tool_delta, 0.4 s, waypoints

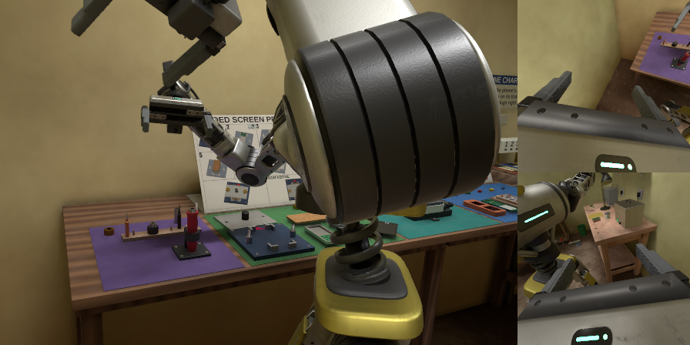R -151 126 836, 22 23 -95, -97 -8 -24, 110. L -146 -9 510, -72 61 33, 65 43 63, 110. Base. Camera 452, 1 24 97, 100 -5 0

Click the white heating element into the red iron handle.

R500500499500500500500 L501500501 B499500428
